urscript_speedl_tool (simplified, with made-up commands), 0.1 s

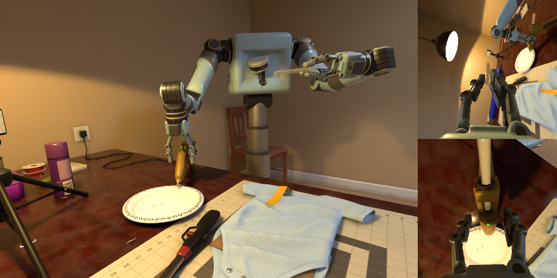R -104 208 747, 3 99 16, 99 0 -13, 64. L 274 -61 649, -99 6 -15, 2 96 27, 9. Camera 1044, -1 19 98, 100 5 0

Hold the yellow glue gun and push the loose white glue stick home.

right: speedl(in_tool([0.000, 0.006, 0.006, 0.02, 0.05, 0.01]), a=5)
right: rq_move(98)
left: speedl(in_tool([0.000, 0.000, 0.000, 0.00, 0.00, 0.00]), a=5)
left: rq_move(255)
